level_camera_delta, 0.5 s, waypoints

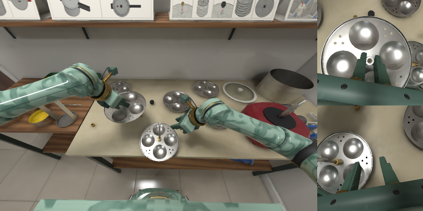R 84 447 263, -46 84 30, 57 3 82, 40. L -153 362 317, 31 88 37, 76 0 -65, 16. Base. Camera 542, 0 77 64, 100 0 0

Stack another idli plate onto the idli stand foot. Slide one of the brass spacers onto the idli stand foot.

R553488572491539490500 L590443434499532500484 B500500500
